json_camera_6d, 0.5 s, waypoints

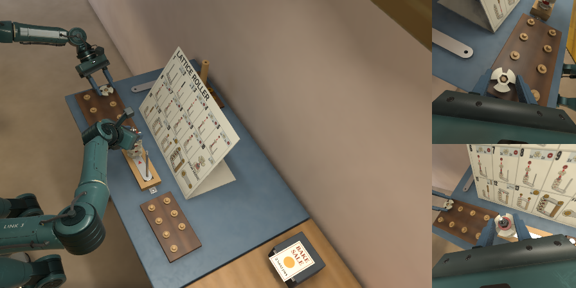R -262 -36 1207, 25 -7 96, 86 47 -19, 39. L -418 -209 1444, 41 85 34, -69 53 -49, 51. Base. Camera 1131, 13 -58 -81
{"right": {"position": [-0.262, -0.036, 1.207], "rotation": [0.444, -0.877, -0.181, 0.859, 0.475, -0.190], "gripper": 0.039}, "left": {"position": [-0.418, -0.209, 1.444], "rotation": [0.598, 0.032, -0.801, -0.690, 0.530, -0.493], "gripper": 0.051}, "base": [0.000, 0.000, 0.000]}

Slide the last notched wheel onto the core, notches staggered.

{"right": {"position": [-0.283, -0.009, 1.172], "rotation": [0.445, -0.877, -0.181, 0.859, 0.475, -0.190], "gripper": 0.039}, "left": {"position": [-0.401, -0.211, 1.399], "rotation": [0.630, 0.006, -0.776, -0.639, 0.572, -0.514], "gripper": 0.041}, "base": [0.000, 0.000, 0.000]}
